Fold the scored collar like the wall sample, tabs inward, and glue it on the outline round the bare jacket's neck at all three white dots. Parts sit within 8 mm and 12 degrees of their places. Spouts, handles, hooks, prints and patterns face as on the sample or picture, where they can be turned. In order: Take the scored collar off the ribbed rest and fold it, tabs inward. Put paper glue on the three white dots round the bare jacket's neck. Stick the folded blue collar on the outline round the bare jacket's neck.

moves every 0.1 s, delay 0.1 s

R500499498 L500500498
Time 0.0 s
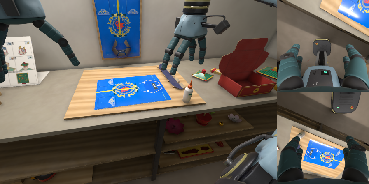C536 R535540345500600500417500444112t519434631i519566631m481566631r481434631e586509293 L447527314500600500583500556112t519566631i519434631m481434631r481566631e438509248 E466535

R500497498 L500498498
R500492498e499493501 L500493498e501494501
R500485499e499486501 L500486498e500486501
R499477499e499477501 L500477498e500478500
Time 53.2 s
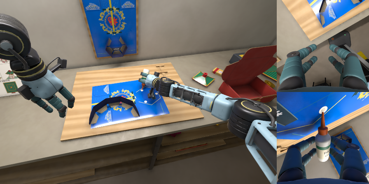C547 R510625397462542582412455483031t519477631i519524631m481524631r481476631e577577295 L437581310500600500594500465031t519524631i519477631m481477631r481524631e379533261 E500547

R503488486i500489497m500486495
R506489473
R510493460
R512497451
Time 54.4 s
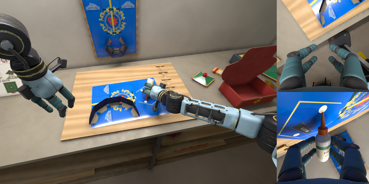C547 R515625375462542582412455483031t519477631i519524631m481524631r481476631e594581285 L437581310500600500594500465031t519524631i519477631m481477631r481524631e379533261 E500547

R500494499
R501488499e502491503
R501481499e504487504
R501477499e504485504
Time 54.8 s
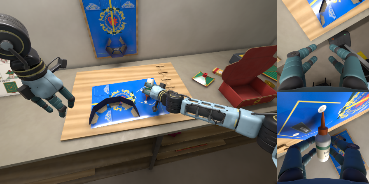C547 R515624375462542582412455483031t519477631i519524631m481524631r481476631e594580285 L437581310500600500594500465031t519524631i519477631m481477631r481524631e379533261 E500547

R501481499e503489503
Re501494502
hold
R500498499
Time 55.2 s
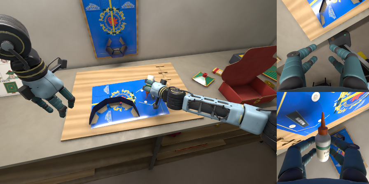C547 R515619375462542582412455483031t519477631i519524631m481524631r481476631e596576286 L437581310500600500594500465031t519524631i519477631m481477631r481524631e379533261 E500547

hold
hold
R503490497
R507482494499501503500
R517477486496505513500
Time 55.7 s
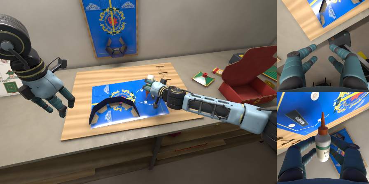C547 R515617375462542582412455483031t519477631i519524631m481524631r481476631e597575286 L437581310500600500594500465031t519524631i519477631m481477631r481524631e379533261 E500547

R528479478491509525500
R533485473487512536500
R534490473483514544500
R532494475481515548500e528510460
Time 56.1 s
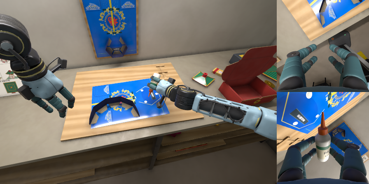C547 R522611370460540582423437493031t519477631i519524631m481524631r481476631e604575279 L437581310500600500594500465031t519524631i519477631m481477631r481524631e379533261 E500547

R529497477479515549500
R527498479479514549500
R526499479478514549500
R525500480477513549500
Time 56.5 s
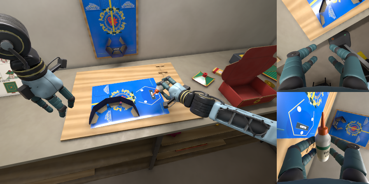C547 R531610362453535581467408521031t519477631i519524631m481524631r481476631e613578267 L437581310500600500594500465031t519524631i519477631m481477631r481524631e379533261 E500547

R525500480476512549500
R525501480475511548500
R525501480474510548500
R526502480473510548500
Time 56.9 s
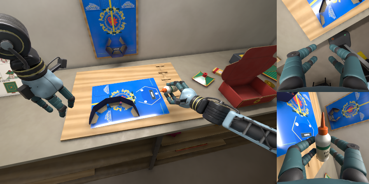C547 R539610356447529580522414546031t519477631i519524631m481524631r481476631e617581255 L437580310500600500594500465031t519524631i519477631m481477631r481524631e379533261 E500547

R527503479473509548500
R529505477472508547500
R531508475473507545500
R534516473476505539500
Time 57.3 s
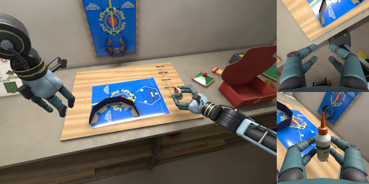C547 R549611348440522577567462563031t519477631i519524631m481524631r481476631e621577243 L437580310500600500594500465031t519524631i519477631m481477631r481524631e379533261 E500547

R534524473481504531500
R526529479488503519500
R515530487
R506522493
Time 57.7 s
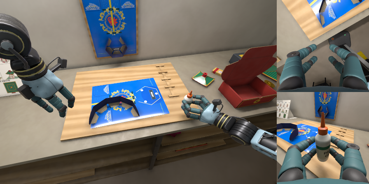C547 R557617341437517576577497564031t519477631i519524631m481524631r481476631e623572239 L437580310500600500594500465031t519524631i519477631m481477631r481524631e379533261 E500547

hold
hold
hold
hold
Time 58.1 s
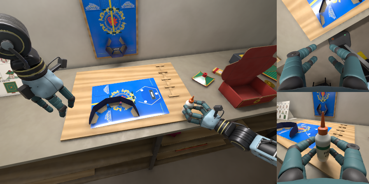C547 R559623340437517576577501563031t519477631i519524631m481524631r481476631e623574238 L437580310500600500594500465031t519524631i519477631m481477631r481524631e379533261 E500547

R500507500500499500500
R500513500
R500517500
R499516499
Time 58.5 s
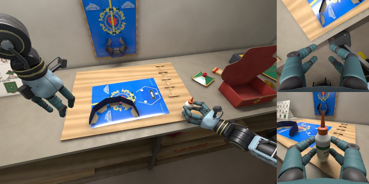C547 R559625340437517576577501564031t519477631i519524631m481524631r481476631e622575239 L437580310500600500594500465031t519524631i519477631m481477631r481524631e379533261 E500547

R499511499
R499506499t500506498i500492498m500490497r500510497
R500502499t500502499i500497499m500497499r500503499
Rt500499500i500501500m500501500r500499500
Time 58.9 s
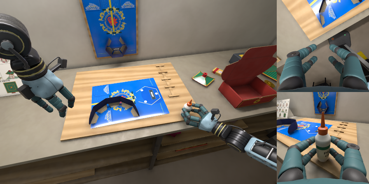C547 R559629340437517575577501564031t519477630i519524631m481524631r481476631e621579240 L437580310500600500594500465031t519524631i519477631m481477631r481524631e379533261 E500547

R500499499t500497500i500503500m500503500r500497500
Rt500495500i500505500m500504500r500495500
Rt500486500i500514500m500514500r500486500
Rt500488500i500511500m500511500r500488500
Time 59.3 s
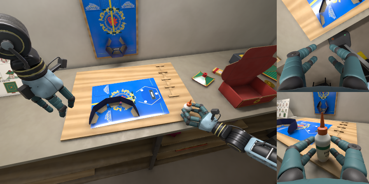C547 R559629340437517576577501564040t519472631i519528631m481528631r481472631e621579240 L437580310500600500594500465031t519524631i519477631m481477631r481524631e379533261 E500547

Rr500492500
Rt500498500
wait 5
R501499498
R504497494
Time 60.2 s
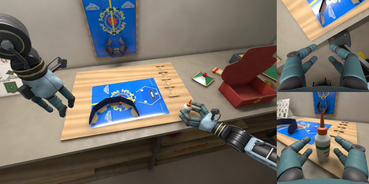C547 R559629340437517576577501564060t519462631i519538631m481538631r481462631e621579240 L437580310500600500594500465031t519524631i519477631m481477631r481524631e379533261 E500547

R509494488
R516490480
R521486475
R520486475
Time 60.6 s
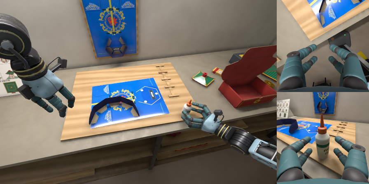C547 R562627337437517576577501564060t519462631i519538631m481538631r481462631e622575238 L437581310500600500594500465031t519524631i519477631m481477631r481524631e379533261 E500547

R516488479
R510492486
hold
hold
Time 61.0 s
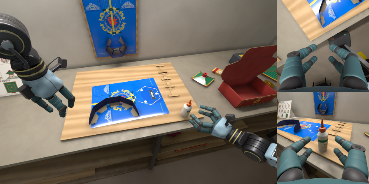C547 R567624331437518576577501564060t519462631i519538631m481538631r481462631e626562238 L437580310500600500594500465031t519524631i519477631m481477631r481524631e379533261 E500547

hold
hold
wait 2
R500491499
R500482499
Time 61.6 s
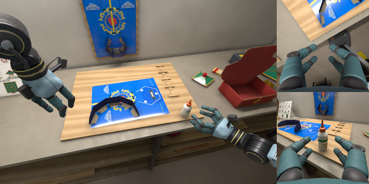C547 R568623330437517575577501564060t519462631i519538631m481538631r481462631e626561238 L437580310500600500594500465031t519524631i519477631m481477631r481524631e379533261 E500547

R499466499e500451519
R499453499e495433524
R498439499e488418522
R499431499
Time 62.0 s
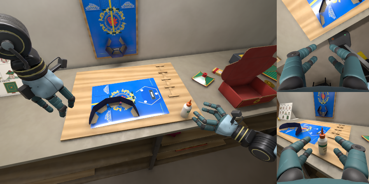C547 R568615330437517575577501564060t519462631i519538631m481538631r481462631e626549242 L437581310500600500594500465031t519524631i519477631m481477631r481524631e379533261 E500547

R500429499
R500434498
R500447499
R500461499
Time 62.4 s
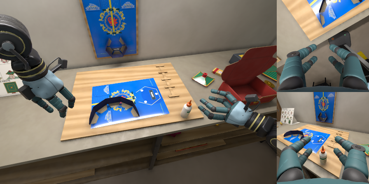C547 R568594330437518575577501564060t519462631i519538631m481538631r481462631e619523245 L437581310500600500594500465031t519524631i519477631m481477631r481524631e379533261 E500547

R500477499
R500488499
hold
hold
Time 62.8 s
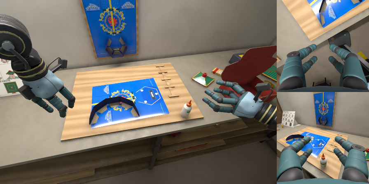C547 R568584330437518575577501564060t519462631i519538631m481538631r481462631e615514242 L437581310500600500594500465031t519524631i519477631m481477631r481524631e379533261 E500547

hold
B501499501
B505494505
B513483514
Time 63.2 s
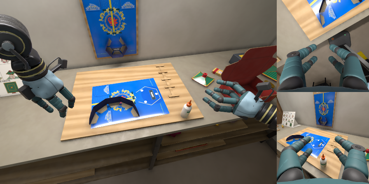C547 R568584330437517575577500564060t519462631i519538631m481538631r481462631e615515242 L438581311500600500594500465031t519524631i519477631m481477631r481524631e380533262 E500547

B522471525
B531461534
B536455539
B539452541
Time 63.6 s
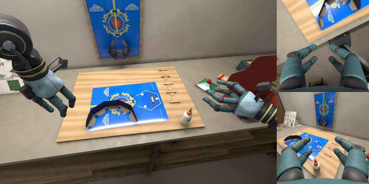C547 R568584330437517576577500564060t519462631i519538631m481538631r481462631e613515239 L438581311500600500594500465031t519524631i519477631m481477631r481524631e378533262 E500547

B538453540
B534457536
B527466530
B518476521
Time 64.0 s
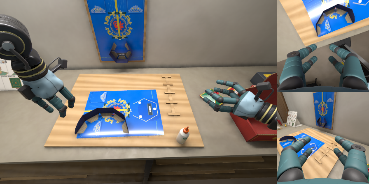C547 R567584330437517575577501564060t519462631i519538631m481538631r481462631e612515238 L437581310499600500594500465031t519524631i519477631m481477631r481524631e377533260 E500547

B509489510
hold
hold
hold
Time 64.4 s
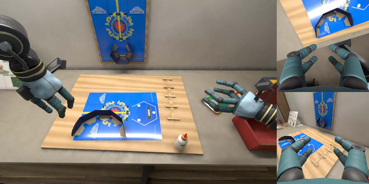C547 R567584329437517575577501564060t519462631i519538631m481538631r481462631e614514241 L437581310500600500594500465031t519524631i519477631m481477631r481524631e378533260 E500547

hold
hold
hold
hold
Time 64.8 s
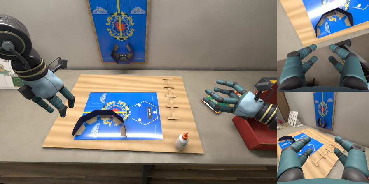C547 R568584330437517575577501564060t519462631i519538631m481538631r481462631e614515242 L437581310500600500594500465031t519524631i519477631m481477631r481524631e379533261 E500547

hold
hold
hold
hold
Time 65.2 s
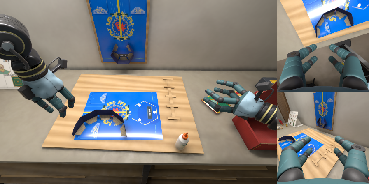C547 R568584330437517575577501564060t519462631i519538631m481538631r481462631e615515242 L437581310500600500594500465031t519524631i519477631m481477631r481524631e379533261 E500547

R500493499507497498500t500510500i500490500m500490500r500510500 L499502500t500501500i500498500m500498501r500501500
R499486499516494495500t500512500i500488500m500488500r500512500 L498504501
R497476498530490490500t500508500i500492500m500492500r500508500 L497508502
R494470496542487487500i500494499m500494499r500506499 L496511504
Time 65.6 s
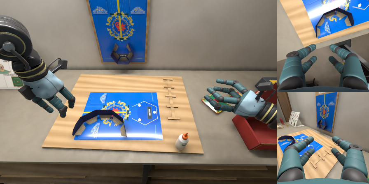C547 R568581330434512574574492567042t519471631i519530631m481530631r481470631e615515241 L437582311500600500594500465033t519525631i519475631m481475631r481524631e379533261 E500547

R488469492552484484500t500503500i500496500m500496500r500504500e517532499 L495514506
R481473489558483482500i500496500m500496500r500504500 L495516507
R472480486561483482500i500499501m500498501r500502501 L494517507
R463487484562483483500t500503499i500496499m500496499r500505499 L494518506
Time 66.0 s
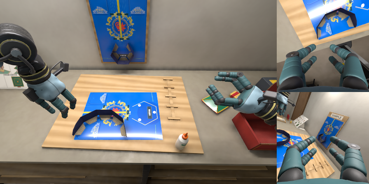C547 R562571327420484558553437556034t519475631i519525631m481525631r481475631e622528241 L435587313500600500594500465034t519525631i519475631m481475631r481525631e379535262 E500547

R454494481562482485500t500500501i500500501m500500501r500499500 L494517506501500500500
R450501479563483486500m500501500r500499500e506625498 L494517506502500499500
R445508479563484488500e489634505 L494517506503500499500
R440513480563484489500i500501500m500501500e472621521 L495517505504500499500
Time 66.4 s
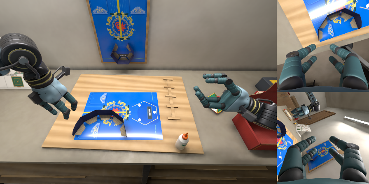C547 R548569321409469528536408515034t519475632i519525631m481524631r481476631e626551241 L434592315500600501594500465034t519525631i519475631m481475631r481525631e378536262 E500547

R432518479563481490500t500500499 L495517505504501499500
R428522478563478491500 L495517505505501498500
R428527477562476492500 L495517505505501498500
R431530476561474493500 L495516504506500498500
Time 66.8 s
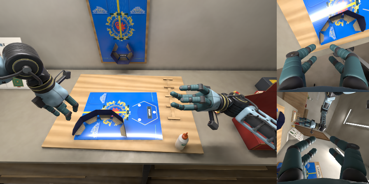C547 R525576312405475482531418451034t519475631i519525631m481525631r481475631e612589254 L432598318502600506593500465034t519525631i519475631m481475631r481525631e377540260 E500547

R435533476560473495500 L496515503506500498500
R440536477560471496500 L496515502506500498500
R445539481559468497500 L497515502505500498500
R451540485557466497500 L497515503505500498500
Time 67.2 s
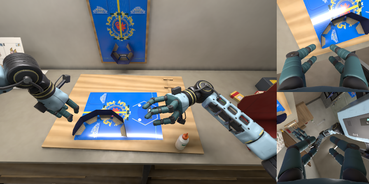C547 R507587305414500449546455423034t519475631i519525631m481525631r481475631e599595268 L431603319504599511594500465034t519525631i519475631m481475631r481525631e376542258 E500547

R457541491556464496500 L497515502505501498500
R463541495555462496500 L498515502505501498500
R469540502553461495500 L498515501504501498500
R473538508552459494500 L499515501504500499500
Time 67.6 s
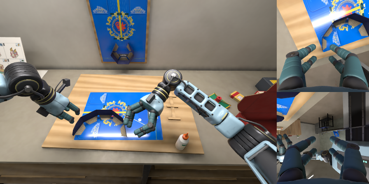C547 R494601302440540431575500434034t519475631i519525631m481525631r481475631e582593284 L430608320506598516593500464034t519525631i519475631m481475631r481525631e375545256 E500547

R478534517550457492500e450461534 L499515501503500499500
R481530523549456491500e453455530 L500514500
R485523529546457489500e454453525 L500514499
R487516532543459488500 L501512499501500500500
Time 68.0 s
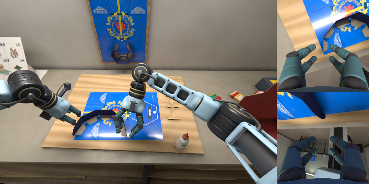C547 R487614309481583448598516489034t519475631i519525631m481525631r481475631e562578298 L430613321507598519593500464034t519525631i519475631m481475631r481525631e375547255 E500547

R491508530535466488500 L501510499
R493502524527474490500 L501507499
R496500515517485493500 L501504499
R499499507509493497500
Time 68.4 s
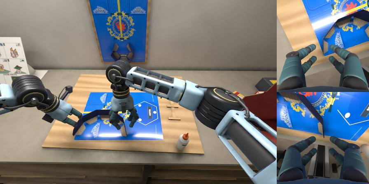C547 R484617318505597476597501525034t519475631i519525631m481525631r481475631e552569301 L430616321507598520593500464034t519525631i519475631m481475631r481525631e375547255 E500547

hold
hold
hold
hold
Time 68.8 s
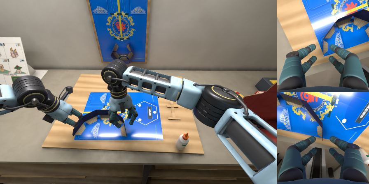C547 R484617319506598479596500527034t519475631i519525631m481525631r481475631e551568301 L430617321507598520593500464034t519525631i519475631m481475631r481525631e375547255 E500547

hold
hold
R501500498
hold
hold
R501500499
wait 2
R501507499 L501507499
R501515499499499500500i500499500r500501500 L502515499i500501500m500502500r500499500
R501520499t500503500i500494499m500495499r500506499 L502520499499499500500t500496499i500506498m500507498r500494498
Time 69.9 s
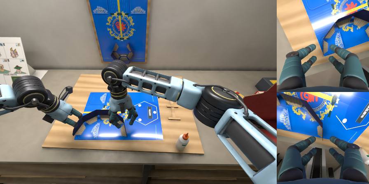C547 R484617319506598479596500527034t519475631i519525631m481525631r481475631e551568301 L430617321507598520593500464034t519525631i519475631m481475631r481525631e375547255 E500547

R501520499t500504500i500495500m500496500r500505500 L502520499t500495500i500505500m500505500r500495500
R501519499t500504500m500496500 L501518499t500498500i500504499m500504499r500496499
R502518499t500501500i500497500m500498500r500502500 L501518498t500495499i500508498m500508498r500492498
R501517499t500504499i500492498m500492498r500508498 L501517498t500499500i500500501m500501500r500499500
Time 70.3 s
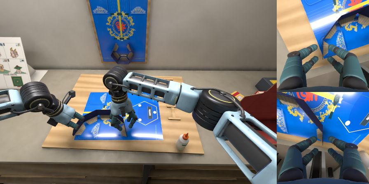C547 R484624319506597478596500527026t519478631i519521631m481521631r481480631e551571300 L430623321507598519594500465026t519521631i519479630m481480631r481520631e375548257 E500547

R501516499t500501500i500498500m500499500r500502500 L501516498t500497499i500504499m500505499r500496499
R501511499t500504500i500494499m500495499r500506499 L501511499t500499501i500500501m500499501r500501501
R501506499t500499501i500500501m500501501r500500501 Lt500498500i500503500m500503500r500498500
Rt500503500i500494499m500495499r500505499 Lt500499501i500500501m500498501r500501501
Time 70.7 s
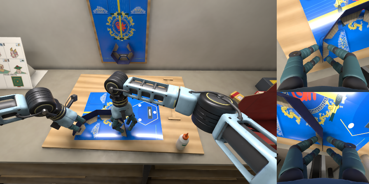C547 R484629319506597478596500527018t519481630i519515630m481517630r481485630e551573299 L430629320507598519594500465019t519518631i519483630m481484630r481517630e376549259 E500547

Rt500501500i500499500m500500501r500501500 Lt500498499i500503499m500504499r500497499
Rt500505499i500494498m500495499r500505498 Lt500496501i500503501m500503501r500498501
Rt500504500i500497501m500498501r500502501 Lr500497501
Rm500497501 Lt500496501i500503501m500503501r500498501
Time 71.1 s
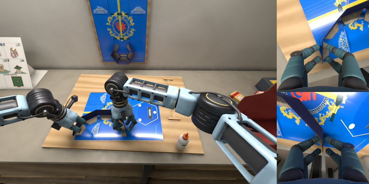C547 R484630319506597478596500527009t519485630i519511630m481514630r481489630e551573299 L430629320507598519594500465013t519514631i519486631m481487631r481515631e376549259 E500547

Rt500503501i500498502m500497501r500501502 Lt500494499i500504500m500505500r500496500
Rt500504501i500496501m500496501r500503501 Lt500494499i500505500m500505500r500495500
Rt500504500i500495500m500495500r500505500 Lt500494500i500505500m500505500r500495500
Rt500505500i500495500m500495500r500505500 Lt500496500i500505500m500505500r500496500
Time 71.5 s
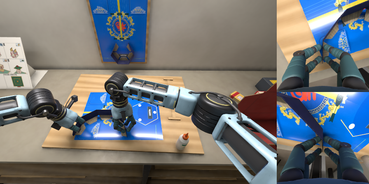C547 R484630319506597478596500527002t519489631i519508632m481510631r481491631e551573299 L430629320507598519594500465001t519508631i519490631m481492631r481510631e376549259 E500547

Rt500506500m500494500r500505500 Lt500496500i500505500m500504500r500495500
Rt500501500m500497500r500501500 Lt500500499i500501500m500501500r500498500
Rt500503498i500493496m500494497r500506497 Lt500497498i500505497m500505497r500495498
Rt500506496i500487493m500490494r500511494 Lt500493497i500510495m500510495r500491496
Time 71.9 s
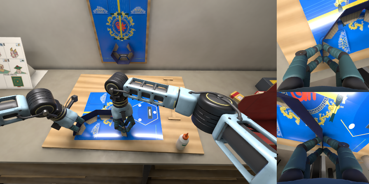C547 R484630319506597478596500527000t519491632i519507632m481508632r481492632e551573299 L430629321507598519594500465000t519507631i519492632m481493632r481508632e376549259 E500547

Rt500508496i500485492m500487493r500514493 Lt500491496i500513493m500514493r500488493
Ri500487493 Lr500488494
R501499499m500488494r500512494
R501494499i500488494 L500494499m500512494
R501489499 L500489499
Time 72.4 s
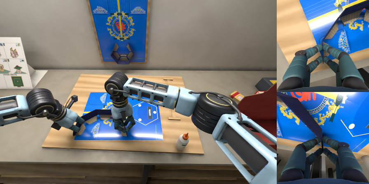C547 R484630319506597478596500527000t519492631i519505631m481507631r481494631e551573299 L430629320507598519594500465000t519506630i519493631m481494631r481507631e376549259 E500547

R501485499 L501484499
R501484499 L501484499
R501488499 L501488499
hold
